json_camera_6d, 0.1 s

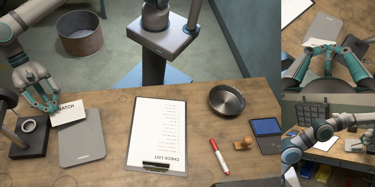R -324 51 781, 40 83 39, -92 38 12, 0, tips 0 -9 179, 7 4 179, -10 6 178. Camera 1695, -1 -56 -83
{"arm": {"position": [-0.324, 0.051, 0.781], "rotation": [0.046, 0.405, -0.913, -0.917, 0.381, 0.122], "gripper": 0.000, "thumb": [0.000, -0.009, 0.179], "index": [0.007, 0.004, 0.179], "middle": [-0.010, 0.006, 0.178]}}

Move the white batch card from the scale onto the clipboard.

{"arm": {"position": [-0.321, 0.051, 0.780], "rotation": [0.046, 0.403, -0.914, -0.916, 0.381, 0.122], "gripper": 0.000, "thumb": [0.000, -0.002, 0.175], "index": [-0.003, -0.002, 0.172], "middle": [0.001, 0.000, 0.172]}}
